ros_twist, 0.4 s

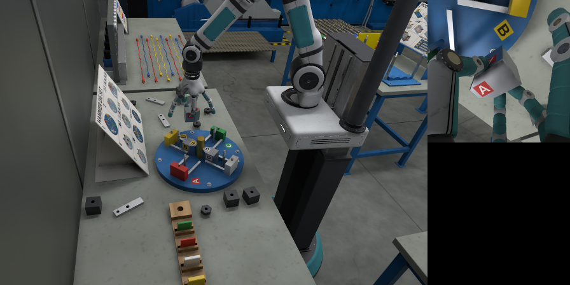R 468 -125 142, 0 -1 -100, 8 -100 1, 36, tips 0 -34 146, 90 -29 145, 10 19 145, -12 19 145, -90 -29 145. Base. Camera 602 956 835, -17 -76 -62, -98 16 8

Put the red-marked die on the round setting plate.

twist: {linear: {x: 0.019, y: 0.189, z: 0.047}, angular: {x: 0.00, y: -0.01, z: 0.71}}
gripper: {position: 0.021}
thumb: {thumb_x: 0.000, thumb_y: 0.000, thumb_z: 0.000}
index: {index_x: 0.000, index_y: 0.000, index_z: 0.000}
middle: {middle_x: 0.005, middle_y: -0.001, middle_z: 0.000}
ring: {ring_x: -0.004, ring_y: -0.001, ring_z: 0.002}
little: {little_x: 0.000, little_y: 0.000, little_z: 0.000}
cmd_vel: {linear: {x: 0.000, y: 0.000}, angular: {z: 0.000}}
